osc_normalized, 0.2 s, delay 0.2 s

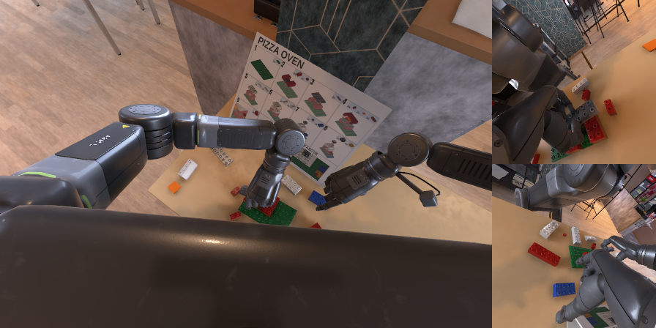R 225 -234 94, 0 0 -100, -50 86 0, 71, tips 15 -13 123, 15 104 124, 6 44 74, -10 40 66, -22 39 59. L 223 -10 62, -4 2 -100, 91 -40 -5, 8, tips 18 -29 106, 18 -61 108, 6 -44 69, -10 -40 61, -21 -40 55. Base. Head 5 66. Camera 55 2 692, 39 4 -92, 9 -100 0

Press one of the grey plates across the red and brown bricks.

[0.000, 0.000, 0.000, 0.000, 0.000, 0.000, -0.49, 0.000, 0.000, 0.000, 0.000, 0.000, 0.000, 0.000, 0.000, 0.000, 0.000, 0.000, 0.000, 0.000, 0.000, 0.000, -0.003, -0.013, -0.052, -0.011, 0.000, -0.014, 0.89, 0.000, 0.000, 0.000, 0.000, 0.000, 0.000, 0.000, 0.000, 0.000, 0.000, 0.000, 0.000, 0.000, 0.000, 0.000, 0.000, 0.000, 0.000, 0.000, 0.000]
